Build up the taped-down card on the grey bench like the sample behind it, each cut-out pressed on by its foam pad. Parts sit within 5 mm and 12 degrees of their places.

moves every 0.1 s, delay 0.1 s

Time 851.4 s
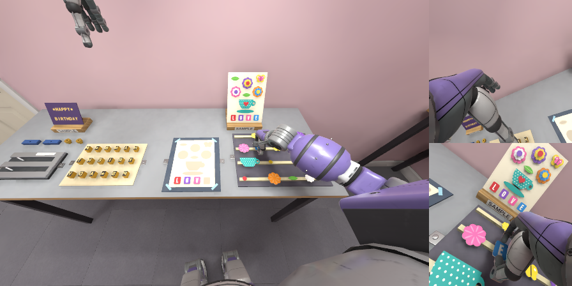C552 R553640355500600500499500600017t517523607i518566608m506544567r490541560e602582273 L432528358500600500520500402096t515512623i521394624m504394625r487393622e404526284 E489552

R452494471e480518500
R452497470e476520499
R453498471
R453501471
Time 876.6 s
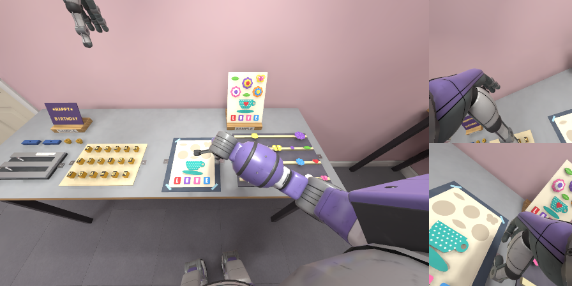C552 R508637342500600495498506600018t517523606i517569608m506543574r490540566e573596281 L432528358500600500520500402096t515512623i521394624m504394625r487393622e405526284 E489552

R552500508t500501500i500499500m500500501r500500499
R552500509i500502500r500500501
R553501509
R553500509501501500500
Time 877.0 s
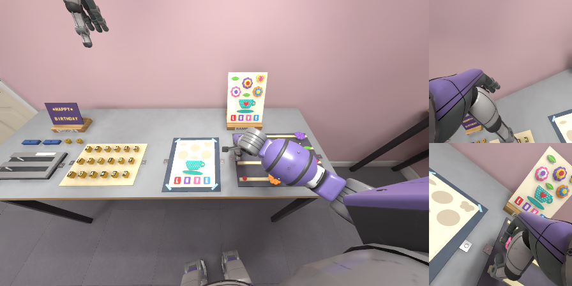C552 R530637346500600496498504600015t517526606i517567607m506543574r490540565e591590277 L432528358500600500520500402096t515512623i521394624m504394625r487393622e405526284 E489552

R554500510e534474490
R552500509501500500500
R553500509
R552501508
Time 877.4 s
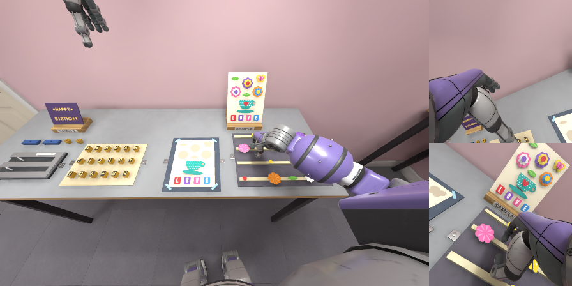C552 R550637350500600497498503600016t517525606i517569607m506543575r490540566e605579272 L432528358500600500520500402096t515512623i521394624m504394625r487393622e405526284 E489552

R553500509501500500500
R553500509
R552500509
R552500509501501500500
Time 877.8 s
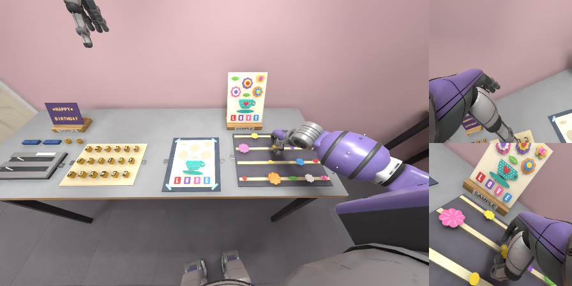C552 R572637353500600498498502600016t517525606i517569607m506543575r490540566e614569269 L432529358500600500520500402096t515512623i521394624m504394625r487393622e405526284 E489552

R553501509
R553502509
R553504509501500499500
R551507508
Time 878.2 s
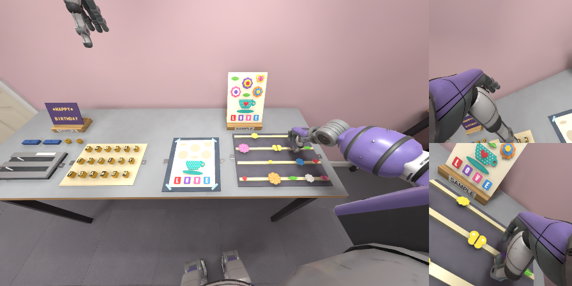C552 R597637358499600498499502600016t517525606i517569607m506543575r490540566e619561268 L432528358500600500520500402096t515512623i521394624m504394625r487393622e405526284 E489552

R544509507501500500500
R536510506
R525512504
R515512503
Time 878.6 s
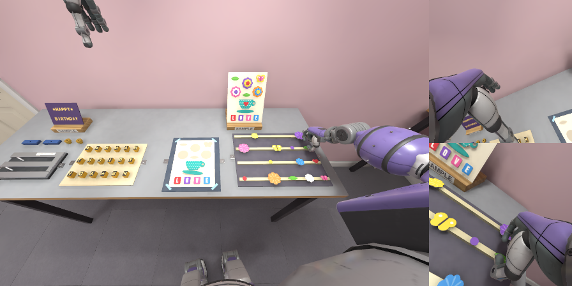C552 R616641361500600500499500600016t517525606i517569607m506543575r490540566e618561270 L432528358500600500520500402096t515512623i521394624m504394625r487393622e405526284 E489552

R507508502
hold
R500501500
hold
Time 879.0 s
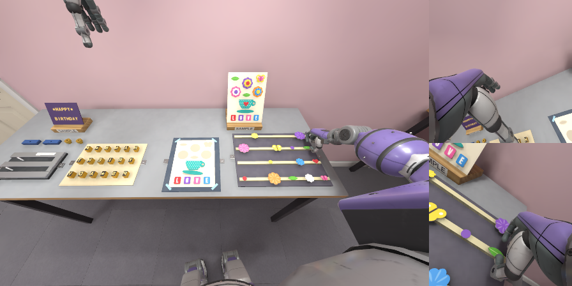C552 R620644362500600500499500600016t517525606i517569607m506543575r490540566e616564271 L432528358500600500520500402096t515512623i521394624m504394625r487393622e405526284 E489552

R500502500
R501507500
R501513501
R501513501
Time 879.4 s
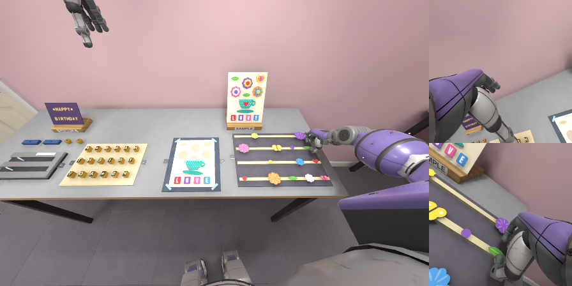C552 R620645362500600500498500600016t517525606i517569607m506543575r490540566e615565271 L432528358500600500520500402096t515512623i521394624m504394625r487393622e405526284 E489552

R500508500
R501504500
hold
R500500500
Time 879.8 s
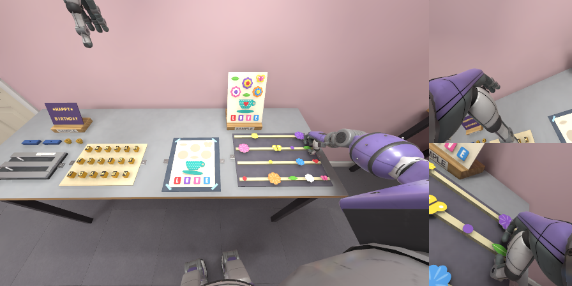C552 R620649362500600500498500600016t517525606i517569607m506543575r490540566e613567272 L432529358500600500520500402096t515512623i521394624m504394625r487393622e405526284 E489552

hold
hold
Rt501503500i500498500
Rt501505500i500496500
Ri500496501
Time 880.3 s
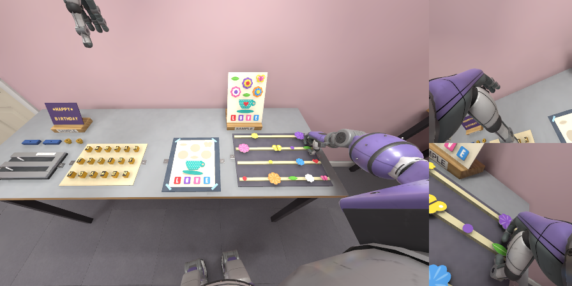C552 R620649362500600500499500600016t517525606i517569607m506543575r490540566e613567272 L432528358500600500520500402096t515512623i521394624m504394625r487393622e405526284 E489552

Ri500496501
Ri501495500
Rt500501500i501495500
Rt500502500i501495500
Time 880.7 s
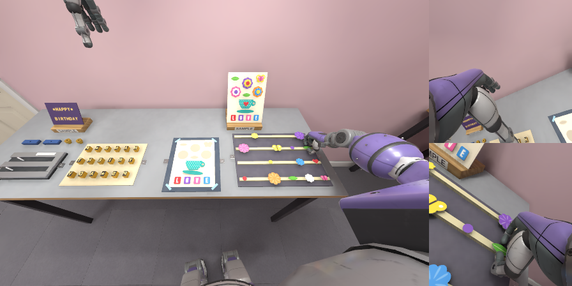C552 R620649362500600500499500600008t518530606i518564608m506543575r490540566e613567272 L432529358500600500520500402096t515512623i521394624m504394625r487393622e405526284 E489552

Rt500503500i501495500
Ri500495500
Rt500501499i500498499m500500499r500500499
Rt500502498i500497497m500500497r500500497
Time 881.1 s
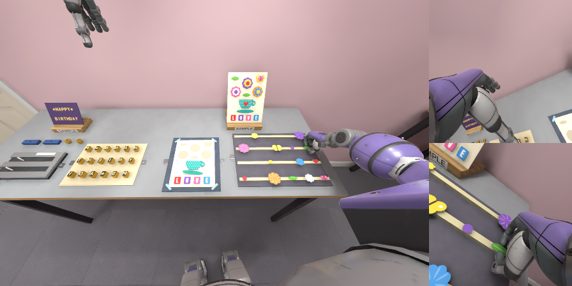C552 R620649362500600500499500600005t518531607i519560609m506543575r490540566e614567272 L432528358500600500520500402096t515512623i521394624m504394625r487393622e405526284 E489552

R500497500
R499492500m500500497r500500497
R495487500m500500497r500500497
R489483499
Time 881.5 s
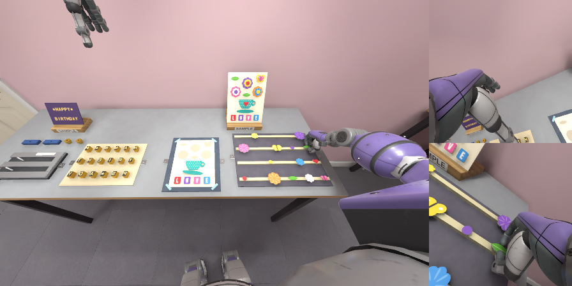C552 R620647362500600500499500600005t518531607i518560608m506543571r490540563e614566272 L432529358500600500520500402096t515512623i521394624m504394625r487393622e405526284 E489552

R479482498m500500497r500501497
R470484497
R459487497499500500500
R452489496m500501498r500501499
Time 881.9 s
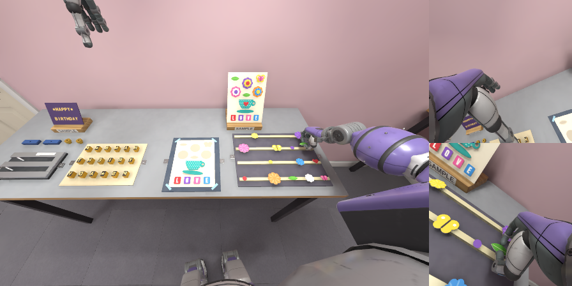C552 R610640361500600500498500600005t518531607i518560608m506543568r490541560e618561270 L432528358500600500520500402096t515512623i521394624m504394625r487393622e405526284 E489552

R447492496499500500500e497505502
R446495496499500500500e494511504
R447498496498500501500e490517506
R447500495e486521507
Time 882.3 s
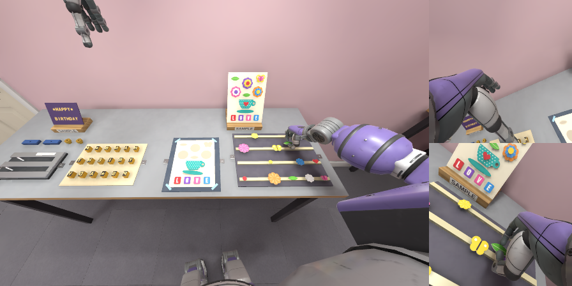C552 R591637359501600498499502600006t518531607i518560608m506544566r490542559e617563270 L432528358500600500520500402096t515512623i521394624m504394625r487393622e405526284 E489552

R447499497e483522508
R446500496499500500500
R446502495
R448500496499500500500
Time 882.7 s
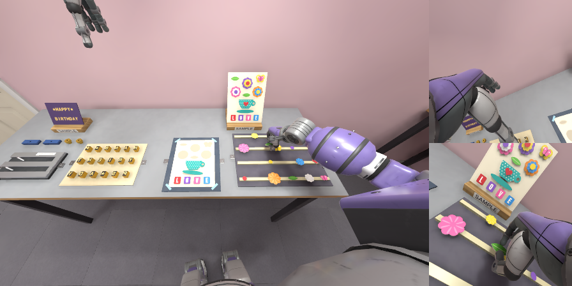C552 R568637358500600496499504600006t518531607i518560608m506544566r490542559e610573273 L432529358500600500520500402096t515512623i521394624m504394625r487393622e405526284 E489552

R447500496499500500500
R447500496498500500500
R446501496
R447501496
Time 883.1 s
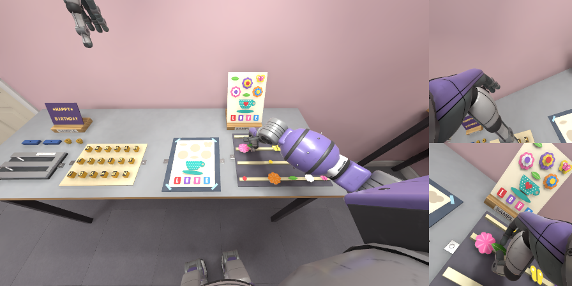C552 R543637355500600494499506600006t518531607i518560608m506544566r490542559e598583278 L432528358500600500520500402096t515512623i521394624m504394625r487393622e405526284 E489552

R446501495499500500500e464516515
R448500495e463513516
R447500496499500500500e460512515
R447500496499500500500e458510513
